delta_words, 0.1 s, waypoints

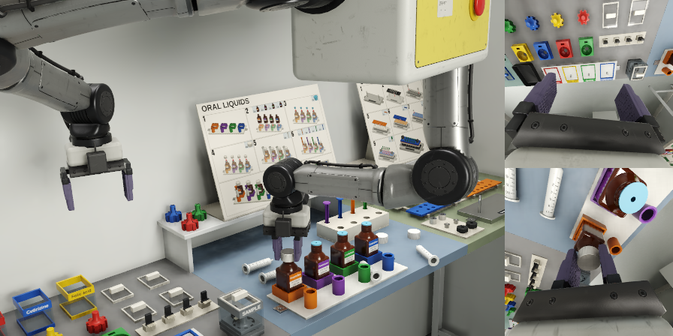R 51 527 1135, 0 100 0, 97 0 -24, 32. L -299 327 985, 0 100 0, 93 0 37, 94. Base. Camera 1486, -1 28 96, 100 5 0

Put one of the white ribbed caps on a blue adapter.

R right 1 down 2 cw 43 close 31 L down 1 B500499500
